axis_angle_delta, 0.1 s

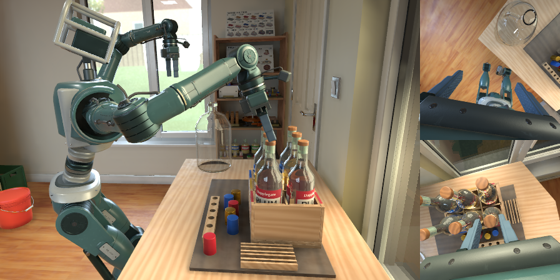R 454 -550 319, 31 -17 -94, -48 -88 0, 37. L 388 151 460, 0 0 -100, 0 -100 0, 110. Base. Camera 30 -1167 509, 36 89 -26, 92 -38 -3

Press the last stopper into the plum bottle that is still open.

right position: 0.0 0.0 -0.5
left position: 0.0 0.0 0.0
base: 0.0 0.0 0.0
